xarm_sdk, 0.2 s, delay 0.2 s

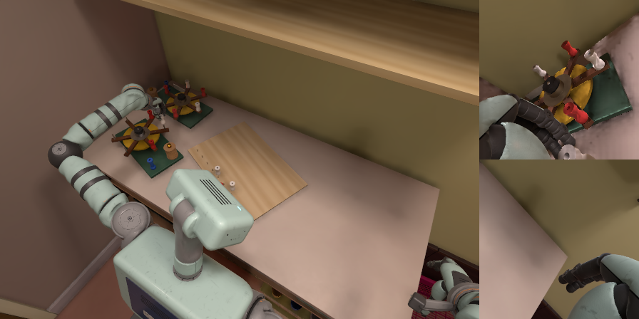R 324 -456 332, 0 0 -100, 100 0 0, 81, tips 13 -10 103, 18 89 104, 3 90 105. L 548 531 141, 0 0 -100, -94 -35 0, 13, tips 13 -26 105, 21 -52 105, 5 -51 105. Base. Camera 25 -220 919, 51 35 -79, 53 -84 -3
right.set_servo_cartesian([324.3, -456.2, 331.9, -179.9, -0.2, 90.0])
right.set_gripper_position(850)
right.move_thumb(12.6, -10.3, 103.3)
right.move_index(17.8, 89.0, 104.3)
right.move_middle(3.4, 89.6, 105.3)
left.set_servo_cartesian([548.4, 530.7, 141.4, -179.9, 0.1, -69.3])
left.set_gripper_position(140)
left.move_thumb(13.3, -25.7, 104.6)
left.move_index(20.7, -51.9, 105.2)
left.move_middle(5.2, -51.4, 104.7)
base.move(0.0, 0.0, 0.0)

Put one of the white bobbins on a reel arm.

left.set_servo_cartesian([546.8, 532.1, 128.4, -180.3, -0.3, -69.3])
left.set_gripper_position(4)
left.move_thumb(14.5, -36.8, 101.5)
left.move_index(19.4, -45.9, 103.3)
left.move_middle(5.0, -46.9, 102.8)
